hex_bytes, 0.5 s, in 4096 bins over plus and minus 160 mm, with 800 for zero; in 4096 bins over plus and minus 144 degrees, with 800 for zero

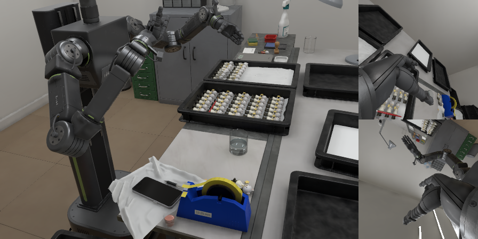R -58 176 1002, 43 -83 34, 16 44 88, 60, tips 13 -11 103, 13 88 104, 5 36 63, -8 33 56, -18 33 50. L 192 320 1276, -11 19 -98, -94 -33 4, 81, tips 13 10 103, 18 -89 104, 3 -89 105, -11 -90 102, -24 -88 86. Camera 647, -3 48 88, 100 6 0

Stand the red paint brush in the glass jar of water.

C39E639C286DB71C4240F8008008008008008008008008008008008008008008007FF7FC7FD800800800000800800800800800800800800800800800800800800800
